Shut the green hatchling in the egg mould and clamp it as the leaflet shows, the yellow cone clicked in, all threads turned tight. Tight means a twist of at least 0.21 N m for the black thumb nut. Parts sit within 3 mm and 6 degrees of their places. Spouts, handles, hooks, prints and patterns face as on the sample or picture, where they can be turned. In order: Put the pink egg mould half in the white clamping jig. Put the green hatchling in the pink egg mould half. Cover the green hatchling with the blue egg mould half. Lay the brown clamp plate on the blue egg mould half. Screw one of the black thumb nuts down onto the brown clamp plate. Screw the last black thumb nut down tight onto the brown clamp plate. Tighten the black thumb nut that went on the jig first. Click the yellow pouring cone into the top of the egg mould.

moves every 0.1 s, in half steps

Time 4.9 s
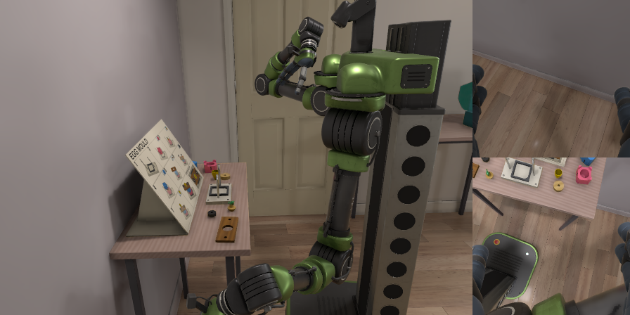C521 R548547565449586496470486594126t500425646i512574647m488574647e535553636 L465660368436561453465530588126t500575645i512426647m488426647e561653438

R503500501 L502498499
R502498499
R502492499e496494498 L502492499e500492500
R502484499e496486498 L502484499e500484500
R504474499e500476500 L500474500e500474500
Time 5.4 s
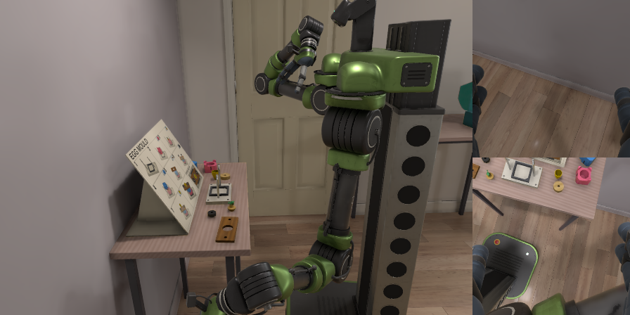C521 R548545565449586496470486594126t500425646i512574647m488574647e535552636 L465659368436561453465531588126t500575645i512426647m488426647e561652438

R504466499e500466500 L500464500e500466500
R504456499e499458498 L501454502e500456500
R502446499e496450498 L503446501e500448500
R502438499e496442498 L502438499e499444498
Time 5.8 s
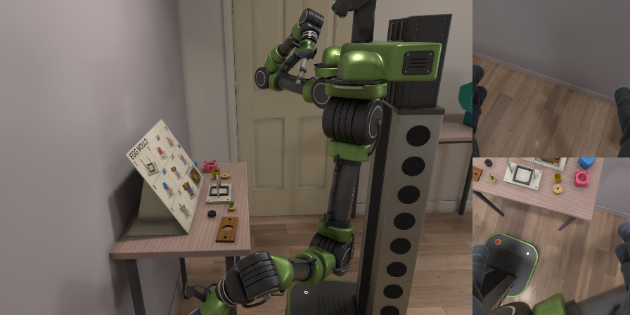C521 R548538565449586496470486594126t500425646i512574647m488574647e535546636 L465652368436561453465531588126t500575645i512426647m488426647e561646438

R502430499e498434497 L502432499e498442497
R503432501e498434497 L502432499e498442497
R503436501e499440498 L502436499e499442498
R503440501e497442499 L502440499e499442498
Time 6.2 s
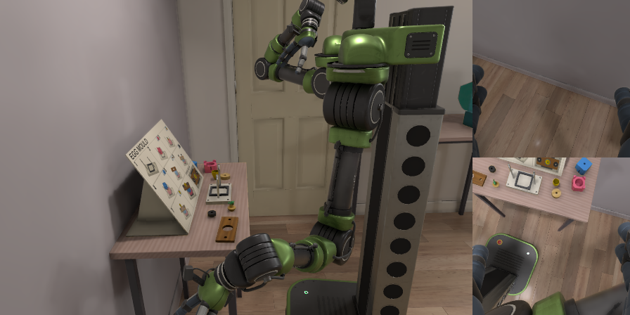C521 R548527565449586496470486594126t500425646i512574647m488574647e535535636 L465641368436561453464531588126t500575645i512426647m488426647e561636437

R503442501e497444499 L502440499e500442500
R502442499e496444498 L503442501e500442500
R502444499e496446498 L503444501e501442502
R503444498e496444498 L503444501e501442502
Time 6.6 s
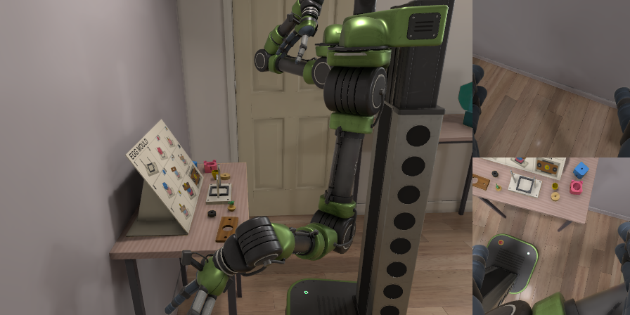C521 R548518565449586496470486594126t500425646i512574647m488574647e535526636 L465632368436561453465531588126t500575645i512426647m488426647e561627437

R504442499e497444499 L500442500e500442500
R504442499e499444498 L500442500e500442500
R503440501e497444499 L500440500e499442498
R502442499e496444498 L502442499e500442500
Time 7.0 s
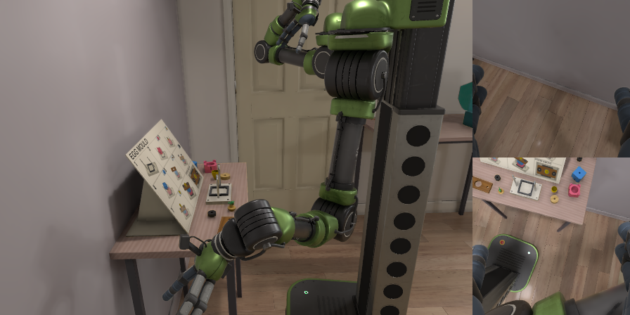C521 R549509565449586496470486594126t500425646i512574647m488574647e535517636 L465623368436561453465531588126t500575645i512426647m488426647e561618437

R502440499e496444498 L502440499e500442500
R502442499e496444498 L502442499e500442500
R503440501e497442499 L502440499e500442500
R503442501e497444499 L503442501e500442500
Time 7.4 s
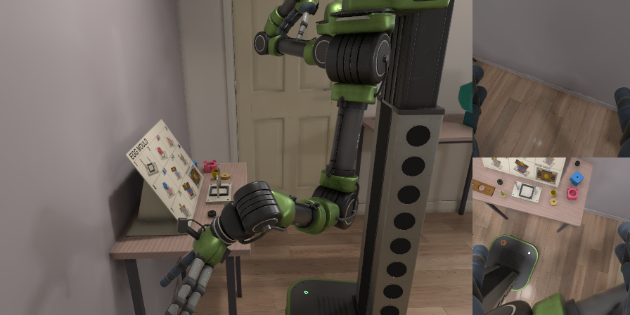C521 R548499565449586496470486594126t500425646i512574647m488574647e535507636 L465613368436561453465531588126t500575645i512426647m488426647e561609437

R504440499e497442499 L503440501e500442500
R504444499e496444498 L503442501e500442500
R503442498e496444498 L502440499e500442500
R502442499e496444498 L502440499e499442498
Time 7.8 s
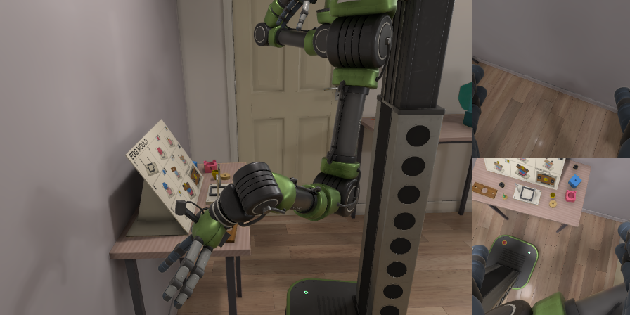C521 R548490565449586496470486594126t500425646i512574647m488574647e535498636 L465604368436561453465531588126t500575645i512426647m488426647e561599437

R502442499e496446498 L502444499e500442500
R503440501e497442499 L502440499e500442500
R503440501e497444499 L502442499e500442500
R504442499e497444499 L502442499e500442500
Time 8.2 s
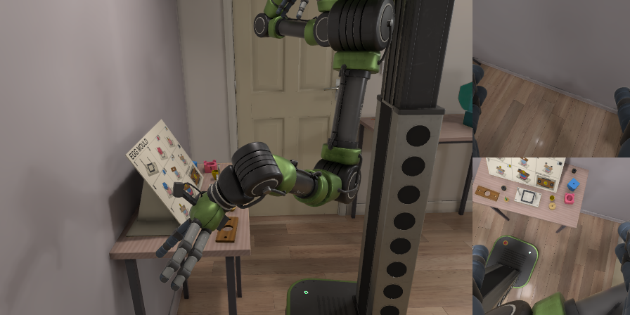C521 R548481565449586496470486594126t500425646i512574647m488574647e535489636 L465595368436561453465531588126t500575645i512426647m488426647e561590437

R504442499e496444498 L503442501e500442500
R503442498e496444498 L503442501e500442500
R502440499e496444498 L503440501e500442500
R502440499e496444498 L502440499e499442498
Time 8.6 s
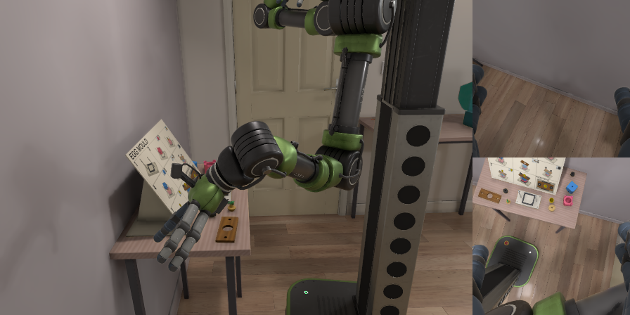C521 R548472565449586496470486594126t500425646i512574647m488574647e535480636 L465585368436561453465531588126t500575645i512426647m488426647e561581437

R503442501e496444498 L502440499e499442498
R504442499e497444499 L502442499e499442498
R504446499e497448499 L502446499e501444502
R504452499e497454499 L502452499e502444503
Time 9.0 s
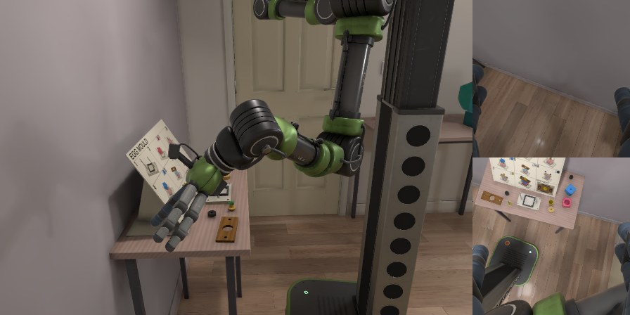C521 R548463565449586496470486594126t500425646i512574647m488574647e535470636 L465576368436561453465531588126t500575645i512426647m488426647e561571437

R503462501e496464498 L503460501e502450503
R503470501 L503470501e502462503
L503480501e501478502
hold
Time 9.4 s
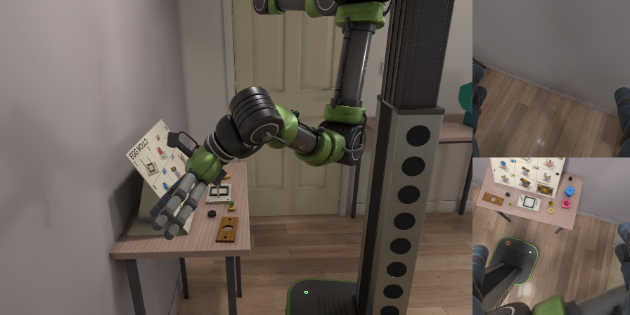C521 R548458565449586496470486594126t500425646i512574647m488574647e535465636 L465572368436561453465531588126t500575645i512426647m488426647e561565438

R503494498
R503496498
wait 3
L502498499
R500498500498498501500
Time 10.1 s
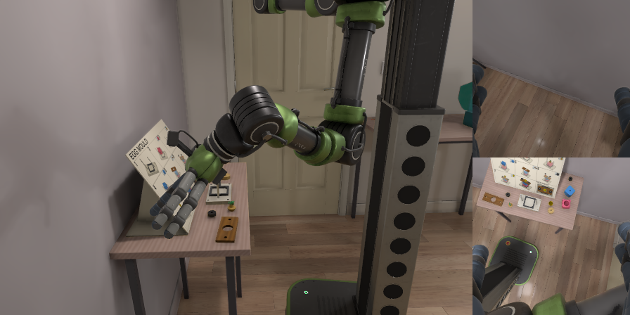C521 R548458565449586496470486594126t500425646i512574647m488574647e535465636 L465572368436561453465531588126t500575645i512426647m488426647e561564438

R497498499497498502500
R493498497494496502500
R491498497492494503500
R485496496491492504500
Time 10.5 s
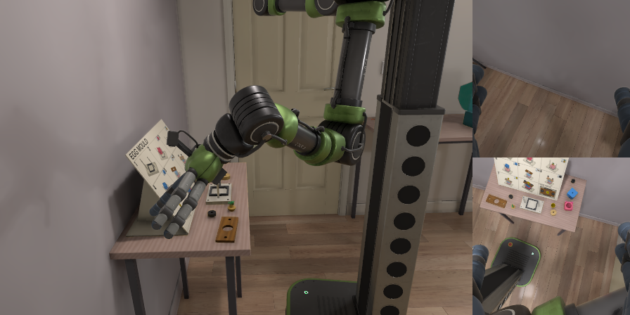C521 R547458565449585493468488594126t500425646i512574647m488574647e535467636 L465572368436561453465531588126t500575645i512426647m488426647e561564438

R481496493487490506500
R476496492484488506500
R473496492483486507500
R468496492481486508500
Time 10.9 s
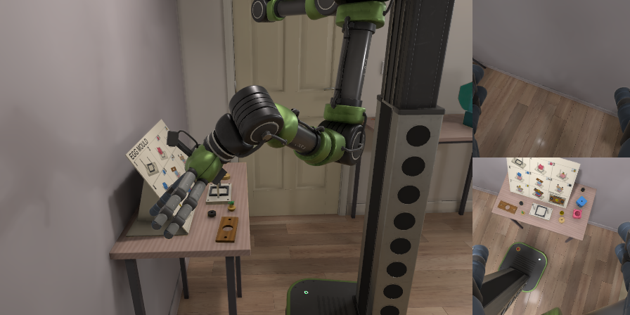C521 R543457564447583483462495593126t500425646i512574647m488574647e532474635 L465572368436561453465531588126t500575645i512426647m488426647e561564438

R464496493478486510500
R460496493476484511500
R455496494473484513500
R452498493470484513500
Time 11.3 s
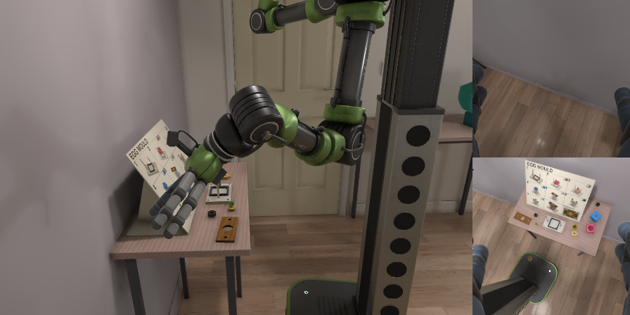C521 R536457562445577468455504589126t500425646i512574647m488574647e531487632 L465572368436561453465531588126t500575645i512426647m488426647e561564438

R447500492470486513500
R443502494468488514500
R439506495467488515500
R435510495465490516500
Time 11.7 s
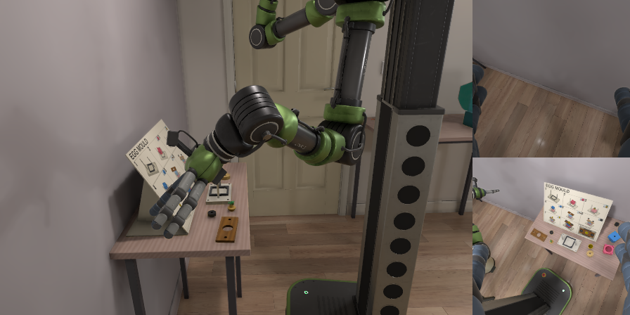C521 R527457561443566451447516584126t500425646i512574647m488574647e530503626 L465572368436561453465531588126t500575645i512426647m488426647e561564438

R433514497465492516500
R430520499465496516500
R428528500465498516500
R425536499466500513500
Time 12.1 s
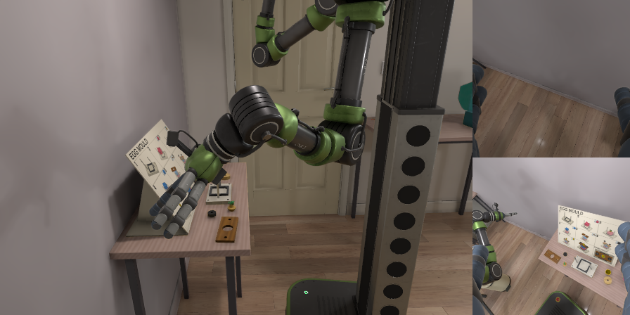C521 R515459560440550437442527577126t500425646i512574647m488574647e532522615 L465572368436561453465531588126t500575645i512426647m488426647e561564438

R423546500466502513500
R422556499467506512500
R424568498469508511500
R427580495471512510500
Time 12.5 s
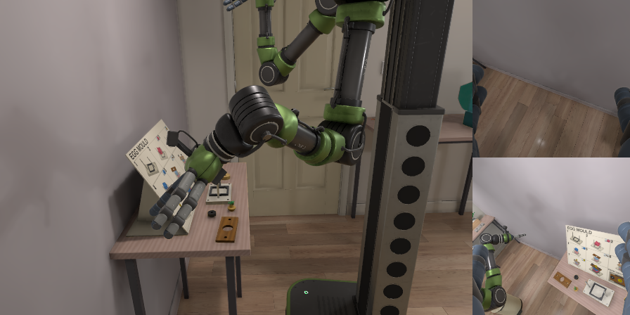C521 R502467560436533431441537572126t500425646i512574647m488574647e540540601 L465572368436561453465531588126t500575645i512426647m488426647e561564438

R431592493474514508500
R436604490477516506500
R443616487481516503500
R452628482484518501500
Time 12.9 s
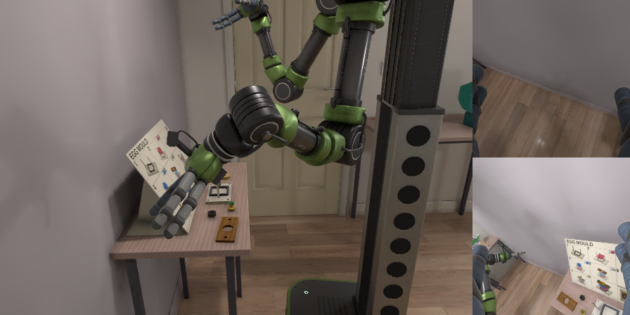C521 R491483558430521432445545570126t500425646i512574647m488574647e554555585 L465572368436561453465531588126t500575645i512426647m488426647e561564438

R460638476487518499500
R468644471489520498500
R472642468485526496500
R468634471480536492500
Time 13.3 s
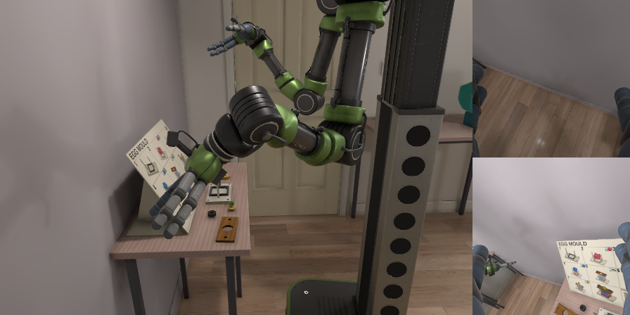C521 R484505554423516439453551572126t500425646i512574647m488574647e573564569 L465572368436561453465531588126t500575645i512426647m488426647e561564438

R463622481475550488500
R460606498468558485500
R460586519462562482500
R460562541452560482500
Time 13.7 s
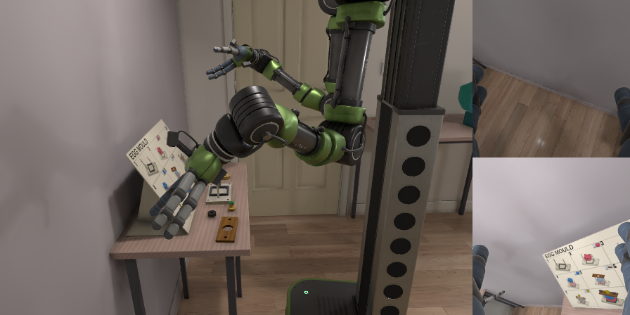C521 R477523553409514460479566572126t500425646i512574647m488574647e595566557 L465572368436561453465530588126t500575645i512426647m488426647e561564438

R461544560442556481500
R464534572435552481500
R467536577429550480500
R474546580429548480500
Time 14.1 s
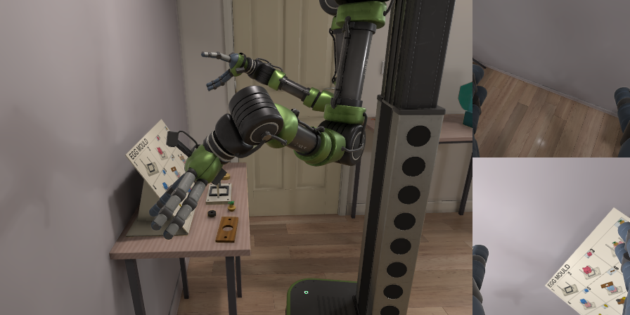C521 R470531563403516483506587549126t500425646i512574647m488574647e603565555 L465572368436561453465531588126t500575645i512426647m488426647e561564438

R480558578430548477500
R490570576433548475500
R497582572435548474500
R507592565439546473500
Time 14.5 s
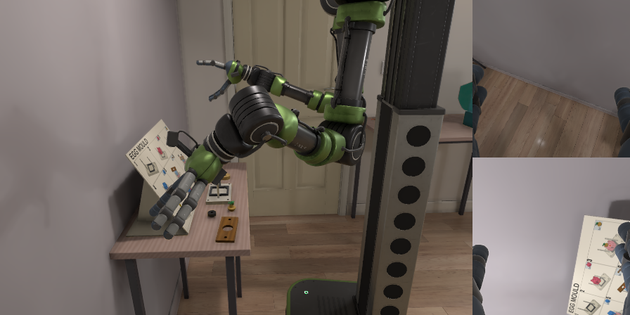C521 R468542575404527501527596510126t500425646i512574647m488574647e607564555 L465572368436561453465530588126t500575645i512426647m488426647e561564438

R514600560443544473500
R523604552447542471500
R530606545450542471500
R536606536454540471500
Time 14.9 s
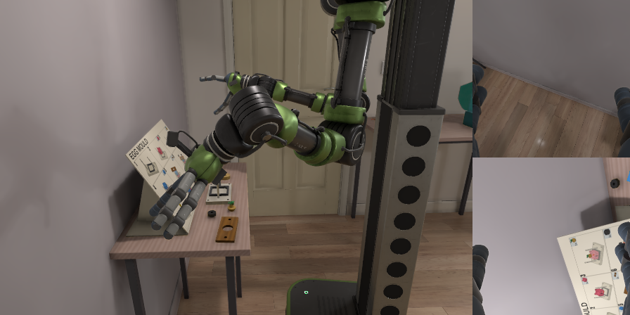C521 R470558584411543512539588473126t500425646i512574647m488574647e610563555 L465572368436561453465530588126t500575645i512426647m488426647e561564438

R542604530458538470500
R545602525461536471500
R548598518464534471500
R549592513468532473500
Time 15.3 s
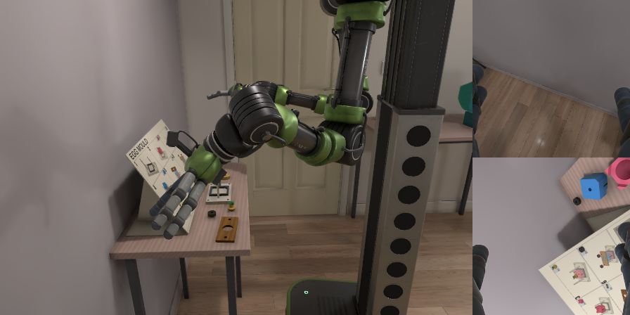C521 R477576589422561518544572446126t500425646i512574647m488574647e613563556 L465572368436561453465531588126t500575645i512426647m488426647e561564438

R552582509472528476500
R549574506475526476500
R548566504478524478500
R546558501481522479500
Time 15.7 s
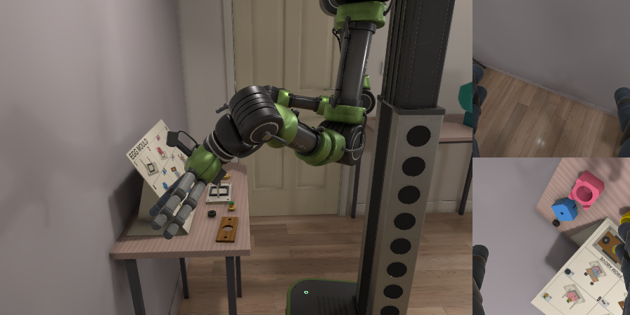C521 R485589590434573519543557430126t500425646i512574647m488574647e615562556 L465572368436561453465531588126t500575645i512426647m488426647e561564438

R540552500483518482500
R535542498487514484500
R531534499489512488500
R525524498492510491500
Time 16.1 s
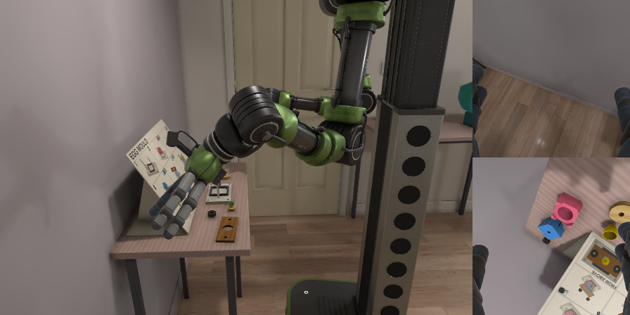C521 R491596590443580518541547422126t500425646i512574647m488574647e616562557 L465572368436561453465531588126t500575645i512426647m488426647e561564438

R519516499493506493500
R512510499497504495500
hold
hold
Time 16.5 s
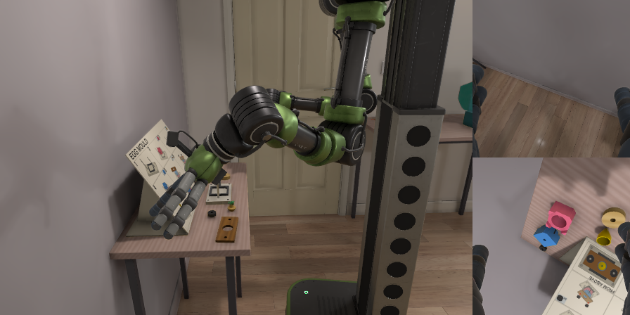C521 R493599590446582518540544420126t500425646i512574647m488574647e616562557 L465572368436561453465531588126t500575645i512426647m488426647e561564438

hold
R501498502
hold
R501500502t500504500i500496500m500496500
R492506503498504497500t500512500i500488500m500488500
R482514502494508492500t500512500
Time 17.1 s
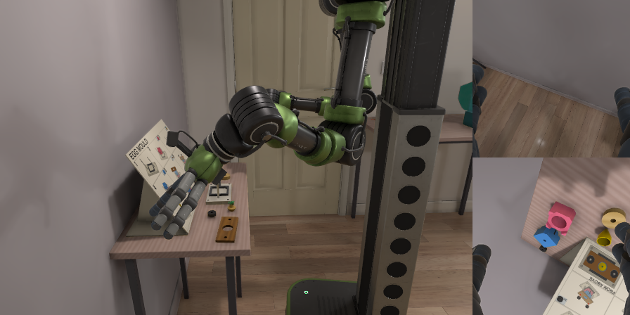C521 R493599590447583518540544419121t500430646i512568647m488568647e616562557 L465572368436561453465531588126t500575645i512426647m488426647e561564438

R463528503490516485500t500511499i500490499m500490499
R445540503486522476500t500511499i500489499m500489499
R418556504480530466500t500511500i500489500m500489500
R400564504475536454500t500512500i500488500m500488500
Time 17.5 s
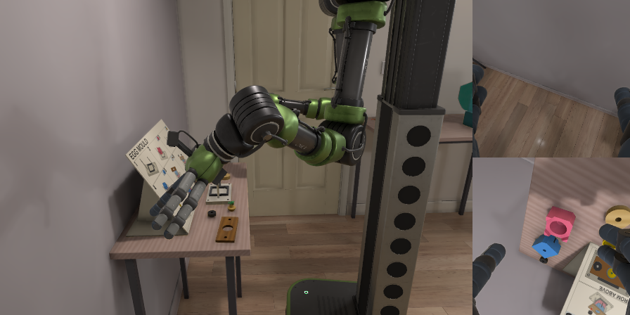C521 R485605590458589518535534413091t500445645i512554646m488554646e601565559 L465572368436561453465530588126t500575645i512426647m488426647e561564438

R390566504467538447500t500505501i500496501m500496501
R394562503464536442500t500515499i500488500m500488500
R413554503466530448500t500502500i500498500m500498500
R437548503472522458500t500515498i500488499m500488499
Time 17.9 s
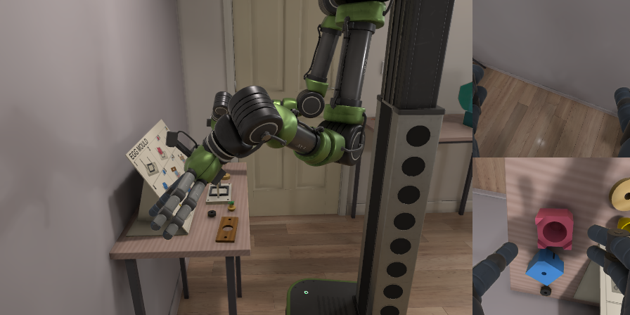C521 R468617590489599506523508403069t500458645i512543647m488543647e565563562 L465572368436561453465531588126t500575645i512426647m488426647e561564438

R465542502482514476500t500497500i500501500m500501500
R487536502
R498524501
R503512501499500498500
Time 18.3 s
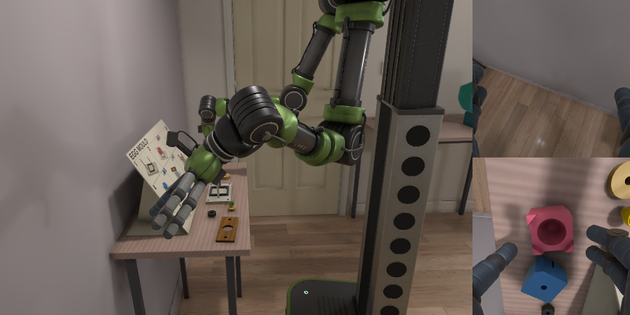C521 R464623590500600498517498401071t500456645i512544647m488543647e553559564 L465572368436561453465530588126t500575645i512426647m488426647e561564438

hold
R500500500t500499500
hold
hold
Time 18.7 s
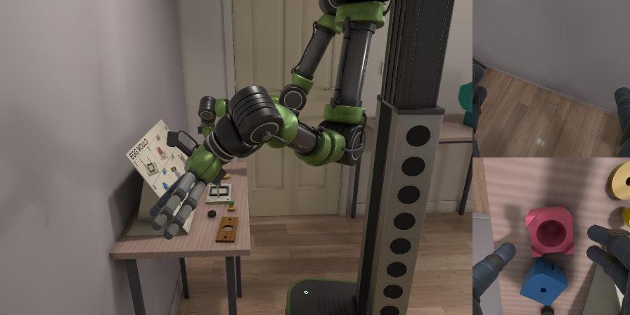C521 R464623590501600498517498402073t500455645i512544647m488544647e553558564 L465572368436561453465531588126t500575645i512426647m488426647e561564438

R498510501
R498520501
R497534499
R497540499
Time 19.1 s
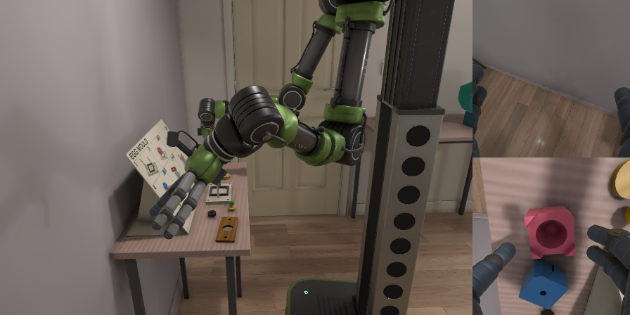C521 R464626590500600498517498402073t500455645i512544647m488544647e552558564 L465572368436561453465530588126t500575645i512426647m488426647e561564438

R500544500
R500542500
R503536501
R503528501t500504500i500496500m500496500
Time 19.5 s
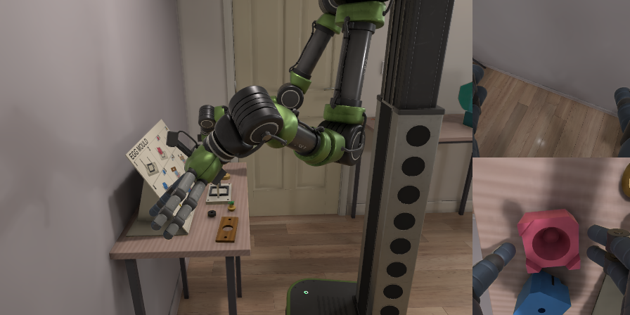C521 R463633590501600498517498402073t500455645i512544647m488544647e550557564 L465572368436561453465531588126t500575645i512426647m488426647e561564438

R503518501t500505500i500495500m500495500
Rt500505500
Rt500505500i500495500m500495500
Rt500505500i500495500m500495500
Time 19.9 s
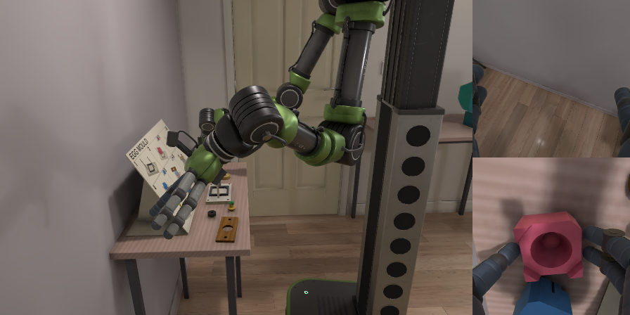C521 R463635590500600498517498402062t500460645i512539647m488539647e549557564 L465572368436561453465530588126t500575645i512426647m488426647e561564438

Rt500505500i500495500m500495500
Rt500505500i500495500m500495500
Rt500505500i500495500m500495500
Rt500503499i500498499m500498499
Rt500509498i500493498m500493498
Rt500515497i500489498m500489498
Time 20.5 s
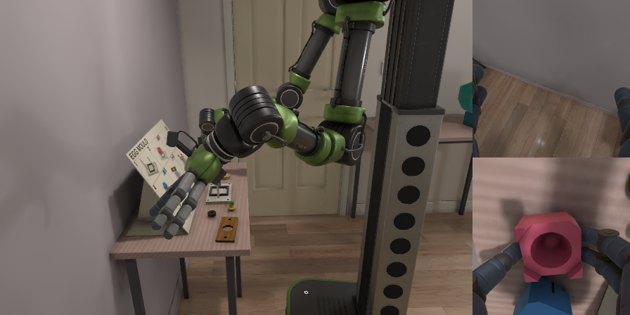C521 R463636590500600498517498402052t500465645i512534646m488534646e549557564 L465572368436561453465531588126t500575645i512426647m488426647e561564438

Rt500517496i500487498m500487498
Rt500517496i500486498m500486498
R504496502
hold
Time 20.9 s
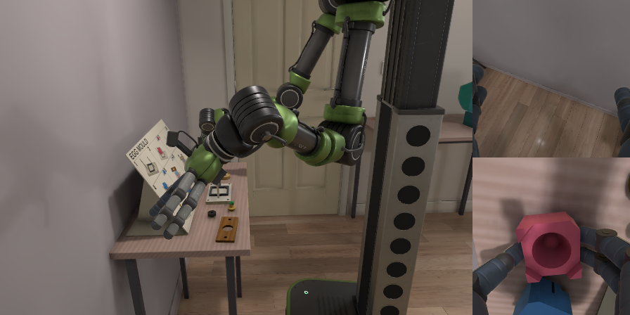C521 R463635590500600498517498402048t500468645i512532646m488532646e549557564 L465572368436561453465531588126t500575645i512426647m488426647e561564438

hold
hold
hold
R503484501
R502468499
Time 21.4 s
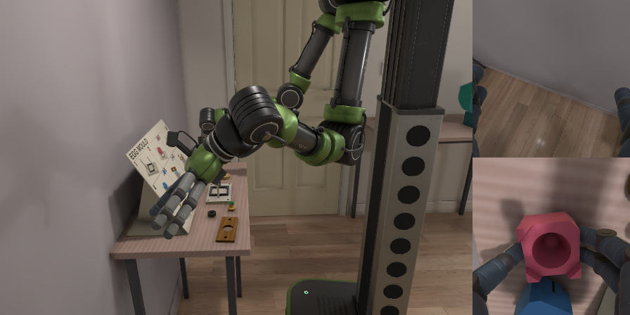C521 R464634590500600498517498402047t500468645i512532646m488532646e550557564 L465572368436561453465531588126t500575645i512426647m488426647e561564438

R502444489501496502500
R503424476501488502500
R508406447501474502500
R511396418499460503500
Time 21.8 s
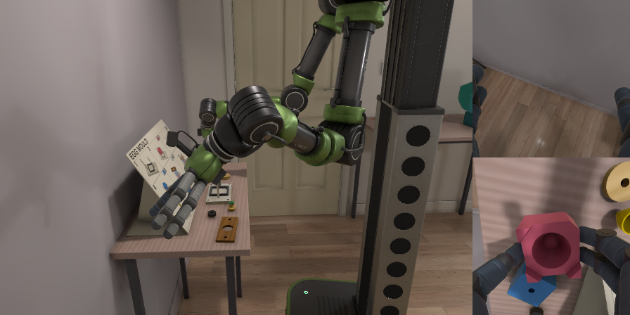C521 R464623585500600499525499403047t500468645i512532646m488532646e554559563 L465572368436561453465531588126t500575645i512426647m488426647e561564438

R512394391499446503500
R514398373499438503500
R515408360497430502500
R515418353496426501500
